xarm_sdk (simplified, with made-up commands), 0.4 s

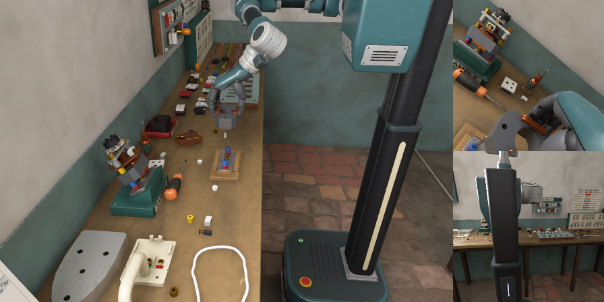R 433 164 981, 0 0 -100, 100 0 0, 52, tips 14 14 125, 20 81 125, 4 81 125, -13 81 122, -28 77 109. Base. Camera 347 1040 1375, 9 -86 -51, -100 -10 0
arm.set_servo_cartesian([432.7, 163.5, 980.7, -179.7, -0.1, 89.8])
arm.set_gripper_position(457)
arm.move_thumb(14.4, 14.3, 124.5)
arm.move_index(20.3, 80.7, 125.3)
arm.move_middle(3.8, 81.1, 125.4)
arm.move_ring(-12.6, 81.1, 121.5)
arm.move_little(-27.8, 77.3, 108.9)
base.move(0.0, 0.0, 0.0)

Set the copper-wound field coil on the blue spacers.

arm.set_servo_cartesian([432.8, 163.2, 976.0, -179.8, -0.2, 89.8])
arm.set_gripper_position(324)
arm.move_thumb(16.4, 57.3, 110.6)
arm.move_index(20.0, 57.5, 121.2)
arm.move_middle(4.4, 67.0, 122.4)
arm.move_ring(-12.4, 73.9, 120.7)
arm.move_little(-27.8, 77.2, 108.9)
base.move(0.0, -0.3, 0.0)
